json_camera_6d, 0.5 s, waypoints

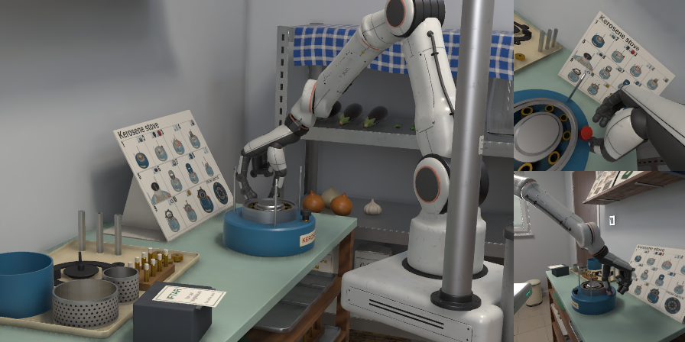R 11 62 2144, -3 98 21, -92 -11 38, 33, tips 21 38 177, 33 93 178, 9 93 178, -14 57 94, -31 56 85. Base. Camera 607, 2 -98 -21
{"arm": {"position": [0.011, 0.062, 2.144], "rotation": [-0.390, 0.182, -0.903, -0.920, -0.112, 0.375], "gripper": 0.033, "thumb": [0.021, 0.038, 0.177], "index": [0.033, 0.093, 0.178], "middle": [0.009, 0.093, 0.178], "ring": [-0.014, 0.057, 0.094], "little": [-0.031, 0.056, 0.085]}, "base": [0.000, 0.000, 0.000]}

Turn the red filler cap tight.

{"arm": {"position": [0.014, 0.065, 2.132], "rotation": [-0.393, 0.177, -0.902, -0.919, -0.109, 0.379], "gripper": 0.032, "thumb": [0.026, 0.040, 0.177], "index": [0.033, 0.092, 0.178], "middle": [0.009, 0.093, 0.178], "ring": [-0.014, 0.058, 0.093], "little": [-0.031, 0.056, 0.084]}, "base": [0.000, 0.000, 0.000]}
